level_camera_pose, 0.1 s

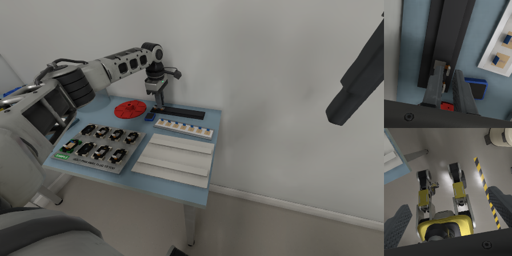R 184 73 81, 0 100 0, 91 0 -42, 110. L -138 361 559, 0 100 0, -22 0 -98, 15. Base. Head 25 42. Camera 407, 0 67 74, 100 0 0
R546518270500600500591500458110 L465590390500600500478500402015 B500500500 E500500

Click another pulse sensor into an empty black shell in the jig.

L465593390500600500477500403015
